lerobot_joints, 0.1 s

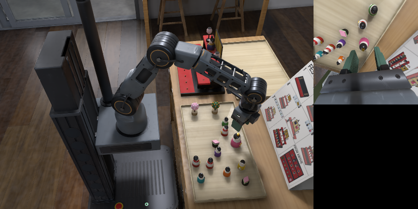R joints 21 26 90 3 70 -148, 499 -157 127, -8 9 -99, 81 58 -1, 43. Torso joints 349. Base. Camera 175 -831 962, 0 70 -72, 100 -6 -6
{"j1.pos": 21.0, "j2.pos": 25.6, "j3.pos": 90.5, "j4.pos": 3.5, "j5.pos": 70.2, "j6.pos": -148.1, "grip.pos": 46, "t1.pos": 348.9, "forward.pos": 0.0, "left.pos": 0.0, "turn_left.pos": 0.0}

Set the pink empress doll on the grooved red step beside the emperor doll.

{"j1.pos": 23.0, "j2.pos": 28.3, "j3.pos": 88.9, "j4.pos": 3.3, "j5.pos": 69.5, "j6.pos": -154.5, "grip.pos": 46, "t1.pos": 348.9, "forward.pos": 0.1, "left.pos": 0.0, "turn_left.pos": 0.0}
